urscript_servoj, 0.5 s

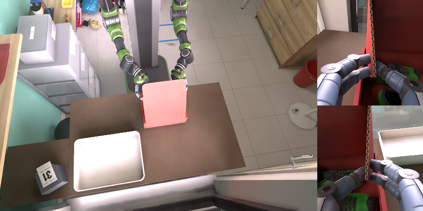R joints -11 -8 101 60 -35 39, 614 -90 169, 95 0 -32, -1 -100 -1, 0, tips 0 -10 144, 12 6 145, -12 5 143. L joints -2 -8 102 66 -43 33, 617 134 170, 95 -1 -32, -1 -100 1, 0, tips 0 11 144, 12 -6 145, -12 -5 145. Torso joints 691. Base. Camera 1071 -113 1171, -37 9 -93, 17 99 3
servoj([-0.1874, -0.1439, 1.7693, 1.0552, -0.6031, 0.6860]) # right
rq_move(255) # right
set_thumb([0.000, -0.010, 0.144]) # right
set_index([0.012, 0.006, 0.145]) # right
set_middle([-0.012, 0.005, 0.143]) # right
servoj([-0.0385, -0.1477, 1.7781, 1.1490, -0.7558, 0.5731]) # left
rq_move(255) # left
set_thumb([0.000, 0.011, 0.144]) # left
set_index([0.012, -0.006, 0.145]) # left
set_middle([-0.012, -0.005, 0.145]) # left
set_torso([0.691])
set_base([0.000, 0.000, 0.0000])

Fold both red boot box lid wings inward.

servoj([-0.1511, -0.1697, 1.6129, 1.5090, -0.5684, 0.0550]) # right
set_thumb([0.000, 0.001, 0.139]) # right
set_index([0.012, -0.009, 0.139]) # right
set_middle([-0.012, 0.003, 0.142]) # right
servoj([0.0099, -0.1671, 1.6189, 1.4856, -0.7509, 0.0557]) # left
set_thumb([0.000, -0.001, 0.139]) # left
set_index([0.012, 0.010, 0.138]) # left
set_middle([-0.012, -0.004, 0.144]) # left
